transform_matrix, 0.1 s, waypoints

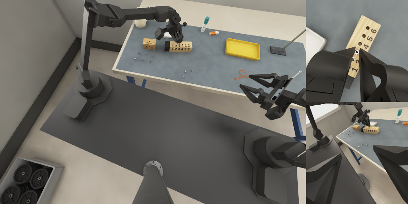R 219 -220 217, 41 83 -38, 88 -46 -6, 66. L 511 102 66, 28 -33 -90, -85 -52 -7, 9. Camera -152 21 630, 37 14 -92, 36 -93 0
right matrix: 0.224 0.885 0.409 0.219 0.311 -0.463 0.830 -0.220 0.924 -0.058 -0.379 0.217; gripper: 0.066
left matrix: 0.448 -0.850 0.276 0.511 -0.789 -0.521 -0.326 0.102 0.422 -0.072 -0.904 0.066; gripper: 0.009

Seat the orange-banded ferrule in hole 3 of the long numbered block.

right matrix: 0.223 0.884 0.410 0.219 0.315 -0.463 0.828 -0.220 0.922 -0.056 -0.382 0.218
left matrix: 0.450 -0.851 0.271 0.510 -0.790 -0.521 -0.325 0.102 0.418 -0.068 -0.906 0.062; gripper: 0.000
